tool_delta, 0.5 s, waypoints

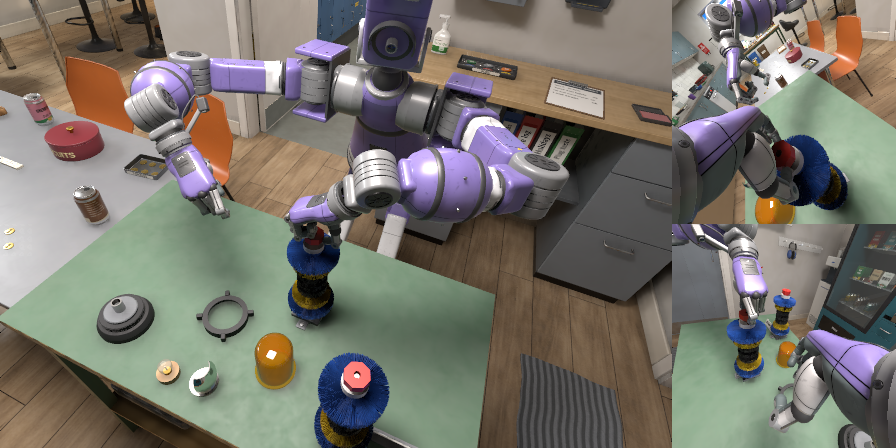R -188 519 565, 36 92 15, 38 0 -93, 30, tips 16 16 107, 16 78 108, 6 44 75, -10 40 66. L -5 527 487, 1 100 -1, 93 -1 -37, 24, tips 16 -20 107, 17 -72 108, 6 -45 62, -10 -43 55. Base. Camera 776, 5 70 71, 100 -8 0

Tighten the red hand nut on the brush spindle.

R500500499500500500501t500501499i500500500m500500500r500500500 L501501500500501393508t500505501i499492500m500501510r500503509 B500500500
